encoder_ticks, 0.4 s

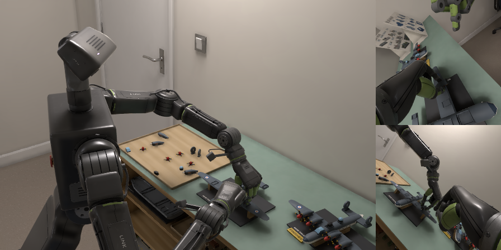R joints 3 51 -19 126 64 -25 -14, 440 -136 159, 45 47 -76, 55 53 65, 0, tips 21 44 80, 18 48 124, 6 44 74, -10 40 66, -22 38 59. L joints 77 17 -93 75 87 -43 -13, 536 -45 78, 2 1 -100, -36 93 0, 4, tips 15 -32 125, 16 -58 126, 6 -45 65, -11 -42 57, -22 -41 52. Torso joints 459. Base. Camera -28 -1123 969, 28 85 -45, 95 -31 1
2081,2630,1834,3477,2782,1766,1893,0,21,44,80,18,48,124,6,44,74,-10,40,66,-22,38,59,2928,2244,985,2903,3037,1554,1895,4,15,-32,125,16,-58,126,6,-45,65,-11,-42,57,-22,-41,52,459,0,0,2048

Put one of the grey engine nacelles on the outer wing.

2081,2630,1834,3476,2782,1766,1893,0,21,44,80,17,47,125,6,44,75,-10,40,66,-22,38,59,2928,2248,985,2906,3037,1554,1894,0,16,-43,122,17,-48,123,6,-45,64,-11,-42,57,-21,-40,53,459,0,0,2048
